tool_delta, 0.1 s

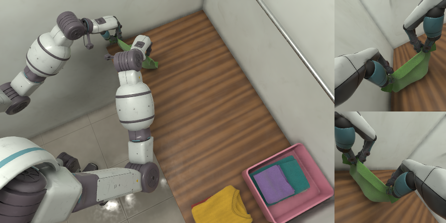R -110 964 623, 7 98 20, 35 -22 91, 0, tips 22 46 154, 31 66 156, 6 65 155. L -244 963 715, 17 98 14, -74 22 -63, 0, tips 22 -46 154, 32 -65 156, 6 -63 155. Base. Camera 1148, 0 94 33, 100 0 0

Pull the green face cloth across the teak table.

R487518481496500498500t503536484i497476489m500489494 L504481482504499498500t504466485i496524489m500510494 B500500500
